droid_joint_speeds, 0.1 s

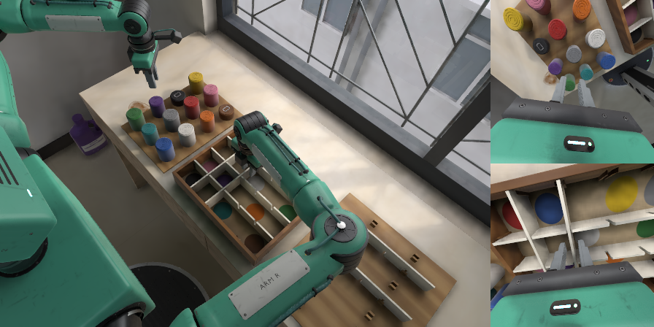R joints 90 12 -101 88 90 -79 76, 579 34 53, 0 0 -100, 0 -100 0, 25. L joints 130 66 -123 113 106 -88 -3, 504 378 228, 0 -1 -100, -71 -71 1, 25. Torso joints 566. Base. Camera 191 -337 935, 38 38 -85, 73 -68 2

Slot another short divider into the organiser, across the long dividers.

[0.26, 0.13, 0.18, 0.11, 0.23, -0.25, -0.09, 0.78, -0.01, 0.00, 0.00, 0.00, -0.01, 0.01, 0.00, 0.78, 0.006, 0.000, 0.000, 0.00]
